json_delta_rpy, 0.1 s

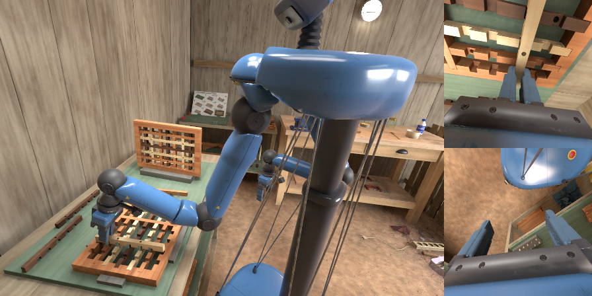R 185 -200 800, 0 0 -100, 0 100 0, 94. L 400 529 901, 20 12 -97, -50 87 1, 13. Base. Camera -227 745 1472, 56 -73 -38, -78 -62 6

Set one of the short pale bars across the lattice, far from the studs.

{"left": {"position": {"x": -0.3, "y": -0.2, "z": -2.4}, "rotation": {"roll": 0.0, "pitch": 0.3, "yaw": 0.0}, "grip": 0.00}}
